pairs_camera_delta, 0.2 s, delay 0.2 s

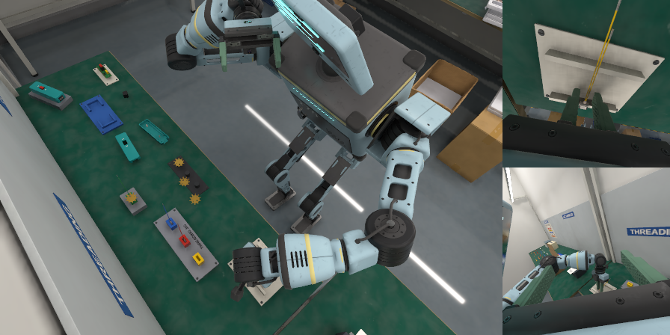R 0 -236 675, 7 88 -46, -100 8 0, 110. L 40 279 865, 22 30 93, -66 -66 37, 22. Base. Camera 1702, 6 -53 -85

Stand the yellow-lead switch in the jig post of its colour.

R: position x=+0 y=+0 z=+0 | L: position x=+0 y=+0 z=+0 rotation rx=+0.0 ry=+0.3 rz=+0.4 grip=-22
